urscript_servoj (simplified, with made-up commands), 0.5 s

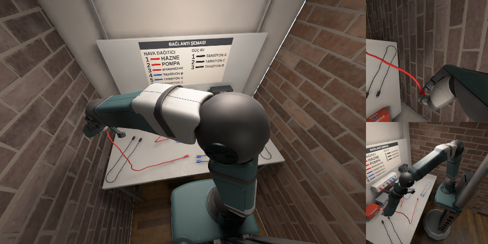R joints -58 11 104 22 -69, 392 477 368, 68 3 -73, -30 92 -24, 3, tips 16 32 124, 17 55 126, 6 45 63. Torso joints 724. Base. Head -7 50. Camera 16 164 811, 64 -8 -77, -12 -99 0
servoj([-1.0066, 0.1936, 1.8137, 0.3771, -1.2048])
rq_move(248)
set_thumb([0.016, 0.032, 0.124])
set_index([0.017, 0.055, 0.126])
set_middle([0.006, 0.045, 0.063])
set_torso([0.724])
set_base([0.000, 0.000, 0.0000])
set_head([-0.1190, 0.8742])

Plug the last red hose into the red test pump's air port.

servoj([-0.9175, 0.5037, 1.6584, 0.2423, -1.2368])
rq_move(255)
set_thumb([0.018, 0.053, 0.116])
set_index([0.020, 0.034, 0.116])
set_base([0.000, 0.000, -0.0001])
